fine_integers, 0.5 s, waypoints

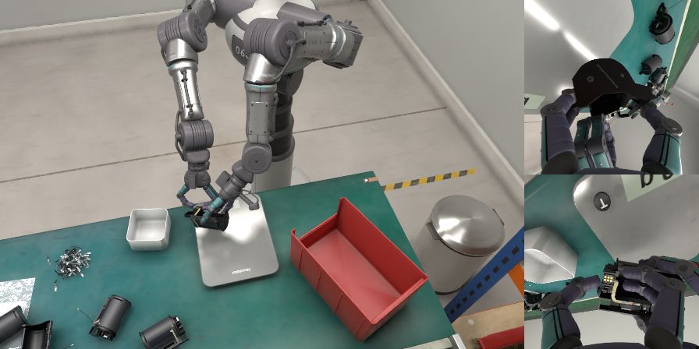R 456 78 846, 42 24 -87, -43 90 4, 20, tips 0 -16 84, 8 15 85, -8 15 85. L 462 121 858, 65 -28 -71, 75 4 66, 51, tips 0 32 96, 8 -31 97, -8 -30 97. Camera 809 466 1613, -52 -33 -79, -53 85 0
45618,7848,84607,-5726,25859,1989,2030,0,-1630,8402,760,1530,8468,-760,1530,8468,46222,12067,85818,17545,16378,3980,5136,0,3196,9584,760,-3146,9695,-760,-2992,9694

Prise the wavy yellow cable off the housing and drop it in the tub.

45686,7908,84439,-5729,25865,1987,1059,0,-1030,8402,760,1030,8468,-760,1030,8468,46221,12066,85825,17546,16378,3980,3642,0,780,9128,760,-848,9296,-760,-798,9295
